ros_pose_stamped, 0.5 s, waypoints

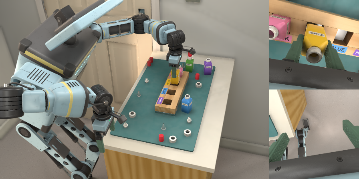R 385 -314 181, 0 0 -100, 0 -100 0, 110. L 557 267 122, 0 0 -100, -6 -100 0, 41. Base. Camera 775 -1111 1074, -25 76 -60, 96 27 -6
right_pose: {position: {x: 0.3847, y: -0.3137, z: 0.1813}, orientation: {x: 1.000, y: 0.000, z: 0.002, w: 0.000}}
right_gripper: {position: 0.1100}
left_pose: {position: {x: 0.5567, y: 0.2669, z: 0.1224}, orientation: {x: -1.000, y: 0.031, z: -0.001, w: 0.001}}
left_gripper: {position: 0.0407}
base: {forward: 0.0000, left: 0.0000, turn_left: 0.000}

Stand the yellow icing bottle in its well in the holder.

right_pose: {position: {x: 0.3844, y: -0.3139, z: 0.1813}, orientation: {x: 1.000, y: 0.000, z: 0.002, w: 0.000}}
left_pose: {position: {x: 0.5568, y: 0.2670, z: 0.0876}, orientation: {x: -1.000, y: 0.031, z: -0.001, w: 0.001}}
left_gripper: {position: 0.0387}
base: {forward: 0.0000, left: 0.0001, turn_left: 0.000}
